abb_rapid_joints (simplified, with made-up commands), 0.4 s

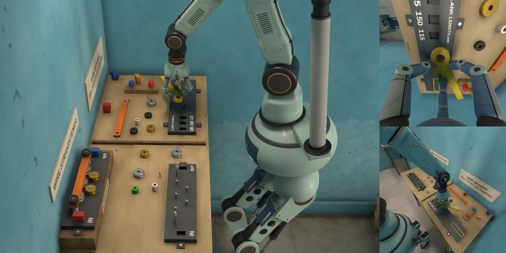R joints 24 7 129 -7 34 19, 306 -178 102, -2 -13 -99, 79 -61 7, 35, tips 0 -25 146, 19 12 145, -25 16 145. Torso joints 269. Base. Camera 557 1421 1132, -15 -79 -59, -98 18 1
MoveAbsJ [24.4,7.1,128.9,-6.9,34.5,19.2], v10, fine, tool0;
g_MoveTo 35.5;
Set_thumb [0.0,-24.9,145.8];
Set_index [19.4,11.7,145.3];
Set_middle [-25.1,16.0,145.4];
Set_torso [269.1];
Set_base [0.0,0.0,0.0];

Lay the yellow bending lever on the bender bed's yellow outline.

MoveAbsJ [37.8,11.9,128.8,-6.8,28.0,32.3], v300, fine, tool0;
g_MoveTo 21.1;
Set_thumb [0.0,-1.2,134.2];
Set_index [-5.1,-6.8,128.3];
Set_middle [0.6,-1.9,130.4];
Set_base [-0.3,-0.1,0.0];
